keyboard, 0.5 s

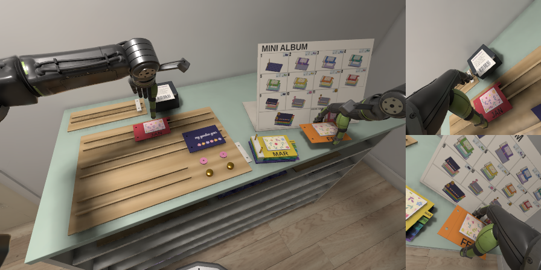R 413 414 421, 1 100 1, -8 0 100, 86, tips 16 -2 125, 23 99 126, 6 98 125, -10 43 56, -22 42 51. L -176 355 489, -11 99 -2, 32 1 -95, 96, tips 15 13 123, 21 -106 124, 4 -106 126, -12 -107 121, -28 -104 102. Base. Head 6 46. Camera 1274, 0 72 70, 100 0 0

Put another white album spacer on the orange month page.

R> a8 r20 s2 x15 L> a69 f16 w88 q4 l1
